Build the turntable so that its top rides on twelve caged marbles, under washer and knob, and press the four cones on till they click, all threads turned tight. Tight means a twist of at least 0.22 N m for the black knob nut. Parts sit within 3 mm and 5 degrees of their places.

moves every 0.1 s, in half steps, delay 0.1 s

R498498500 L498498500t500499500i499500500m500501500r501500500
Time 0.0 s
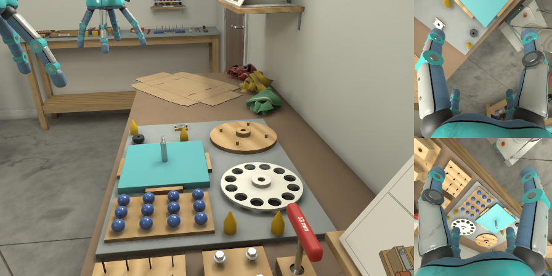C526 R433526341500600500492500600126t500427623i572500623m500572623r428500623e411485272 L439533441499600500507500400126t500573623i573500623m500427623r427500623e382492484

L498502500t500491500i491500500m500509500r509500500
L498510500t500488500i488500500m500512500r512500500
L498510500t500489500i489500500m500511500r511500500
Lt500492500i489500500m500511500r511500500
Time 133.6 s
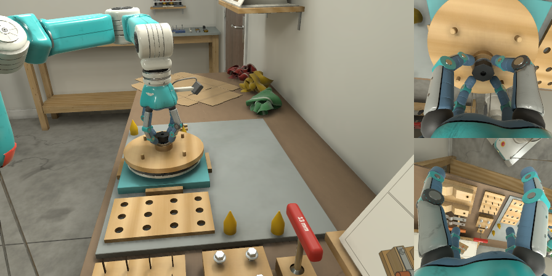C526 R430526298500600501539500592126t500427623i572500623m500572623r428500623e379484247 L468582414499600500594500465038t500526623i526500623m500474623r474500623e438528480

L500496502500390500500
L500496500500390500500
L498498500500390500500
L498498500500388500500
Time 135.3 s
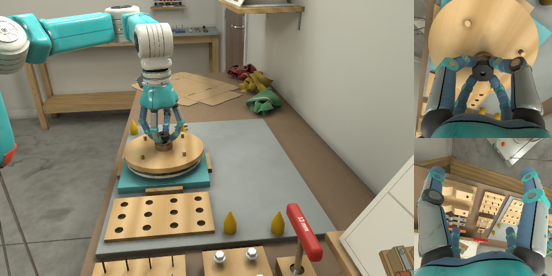C526 R430526298500600501539500592126t500427623i572500623m500572623r428500623e379484248 L469582414500600500520500598030t500521624i522500624m500478624r478500623e438527480

Lt500487494i482500491m500519491r517500492
Lt500483492i477500488m500524488r522500488
L498496502500506500500
L498496502500542500500
L498496500500582500500
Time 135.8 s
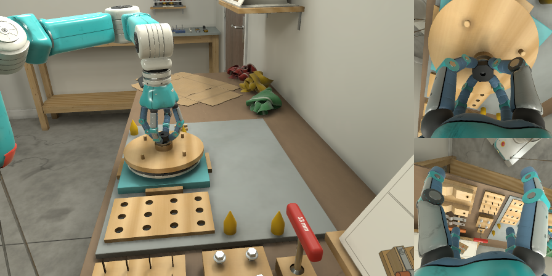C526 R430526298500600501539500592126t500427623i572500623m500572623r428500623e379484248 L469582414500600500525500597027t500520623i520500622m500479622r479500622e438527480

L498496500500600500500
L498496502500604500500
L498496500500604498500
L498496500500602498500
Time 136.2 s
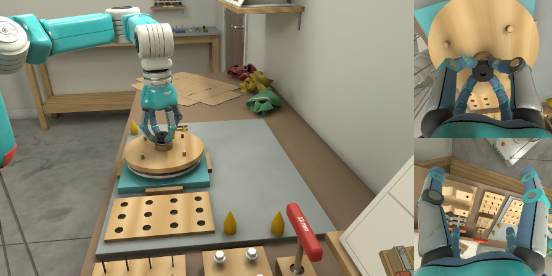C526 R430526298500600501539500592126t500427623i572500623m500572623r428500623e379484248 L469582414500600500589500546027t500520623i520500622m500479622r479500622e438528480

L498496502500602500500t500484492i477500488m500523488r522500488e498494502
Re502506498 L498496502500604500500
L498496500500602500500t500483491i476500487m500524487r524500487
L498496502500604500500t500482490i475500486m500526486r525500486
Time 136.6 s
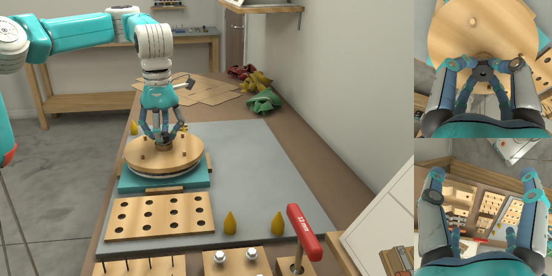C526 R430526298500600501539500592126t500427623i572500623m500572623r428500623e379485247 L469582414500600500598500481027t500520623i520500622m500480622r479500622e438527480

L498496502500602500500
L498496502500602500500
L498496502500604500500t500480488i472500483m500528483r527500483
L498494502500602500500t500479488i471500482m500529482r529500482
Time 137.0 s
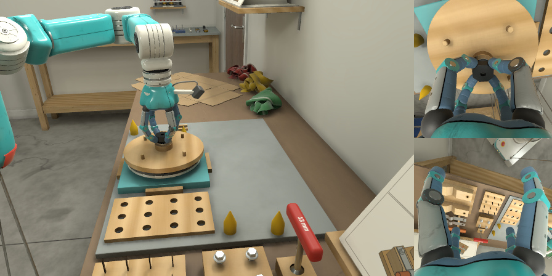C526 R430526298500600501539500592126t500427623i572500623m500572623r428500623e379485247 L469582414500600500558500418027t500520622i520500622m500480622r479500622e438528480

L498494502500604500500
L498494502500604500500
L498494502500602498500
L498494502500602498500
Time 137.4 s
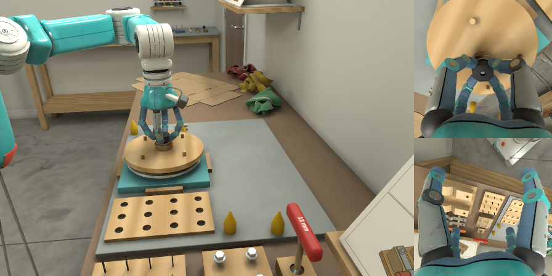C526 R430526298500600501539500592126t500427623i572500623m500572623r428500623e379485247 L469582414499600500485500401027t500520622i520500622m500480622r480500622e438528480

L498494502500604500500e502494500
L498494502500604500500
L498494502500604500500
L498494502500600500500
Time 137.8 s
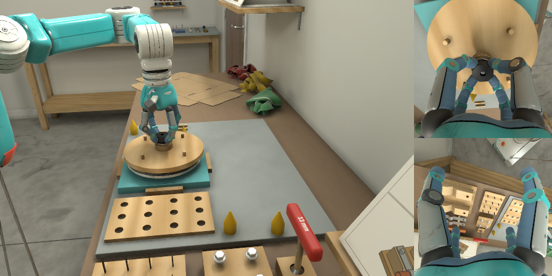C526 R430526298500600501539500592126t500427623i572500623m500572623r428500623e379485247 L469582414500600500415500448027t500520622i520500622m500480622r480500622e438528480

L498494502500578500500
L498494502500556500500
L498494502500544500500
L498494502500542500500
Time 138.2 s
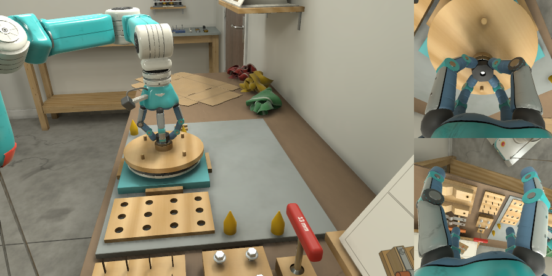C526 R430526298500600501539500592126t500427623i572500623m500572623r428500623e379485247 L469582414500600500401499489027t500520622i520500622m500480622r480500622e438528480

L498494502500542498500
L498494502500540498500
L498494502500530500500
L498494502502520500500
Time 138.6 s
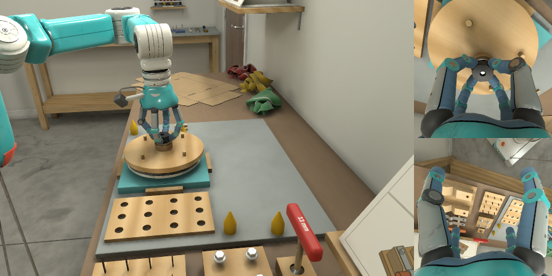C526 R430526298500600501539500592126t500427623i572500623m500572623r428500623e379485247 L468582414500600500402500518027t500520622i520500622m500480622r480500622e438528480

L498494502502516500500
L498494502500516500500
L498496502500496500500
hold
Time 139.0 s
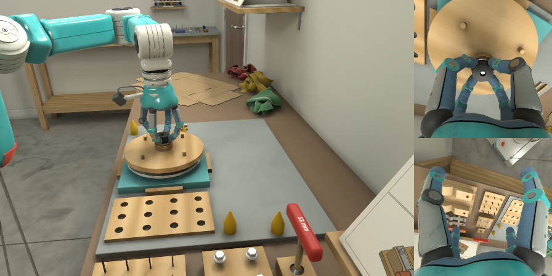C526 R430526298500600501539500592126t500427623i572500623m500572623r428500623e379485247 L469582414500600500404500527027t500520622i520500622m500480622r480500622e438528480

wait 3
Lt500488495i482500492m500518492r517500492
Lt500499500i498500500m500502500r502500500
Lt500501500i501500500m500499500r499500500
L498498500t500502500i502500500m500498500r498500500
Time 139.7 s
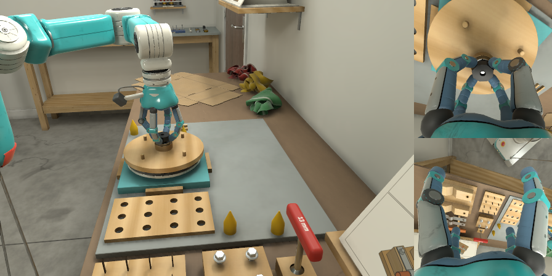C526 R430526298500600501539500592126t500427623i572500623m500572623r428500623e379485247 L469582414500600500403500523029t500521623i521500623m500478623r479500623e438528480

Lt500503499i502500499m500498499r497500499
hold
Lr499500500
Lt500501500i502500500m500499500r499500500
L498492502t500501501m500498501r499500501
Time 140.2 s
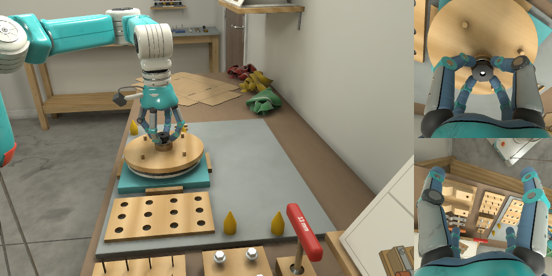C526 R430526298500600501539500592126t500427623i572500623m500572623r428500623e379485247 L468582414500600500403500523035t500524622i524500622m500476622r476500622e439528480

L498480502t500501501r498500501
L496466504500496500500t500501501i501500501
L489458511500490500500t500501500
L482464527500484500500
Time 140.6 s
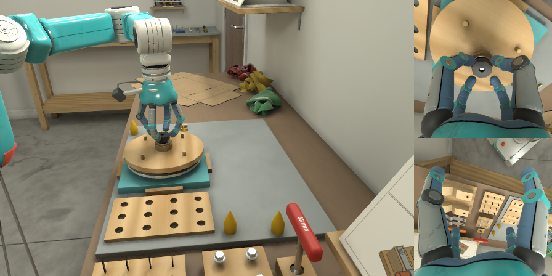C526 R430526298500600501539500592126t500427623i572500623m500572623r428500623e379485247 L468578414500600500402500522037t500525623i525500623m500475623r474500623e438526480

L473478542500478500500
L467494550500474500500
L467504552500472500500
L467508552498470500500
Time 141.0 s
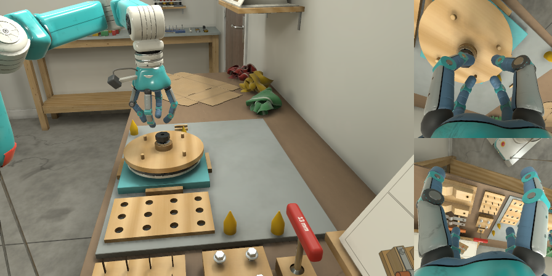C526 R430526298500600501539500592126t500427623i572500623m500572623r428500623e379485247 L463574422500600500400500507038t500526623i526500623m500474623r474500623e429517486

L466510554500466498500
L466512554500464498500
L467512552500464500500
L466510554500464500500
